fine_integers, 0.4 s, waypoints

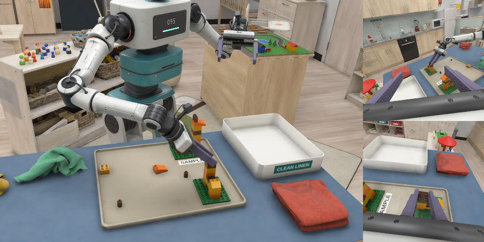R 565 -257 119, 44 59 -68, 80 -60 -1, 30. L 416 97 349, 49 -80 -34, -85 -52 -1, 128. Base. Camera 1082 -1072 783, -55 69 -48, 77 64 4
56491,-25670,11885,-23149,-11538,-10051,3049,41585,9695,34944,19113,-10833,13501,12800,0,0,0

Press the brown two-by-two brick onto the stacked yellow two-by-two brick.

56491,-25672,11883,-23146,-11535,-10044,4148,41713,9646,34925,19125,-10832,13483,12800,-2,0,-1
